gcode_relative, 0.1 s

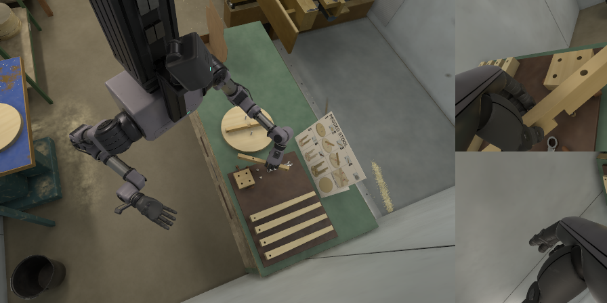R 310 -285 1374, 53 17 83, 81 18 -56, 96, tips 15 -12 123, 26 105 124, 5 106 125, -16 106 122, -40 102 103. L 388 357 982, 0 2 -100, -39 92 1, 14, tips 15 -34 124, 22 -64 125, 5 -62 125, -12 -60 122, -31 -59 109. Base. Camera 581 -251 2409, -26 31 -92, 68 73 5

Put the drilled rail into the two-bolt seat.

T2 G91 G1 X-22.4 Y10.1 Z3.0 A0.0 B0.0 C-5.3 S0.0
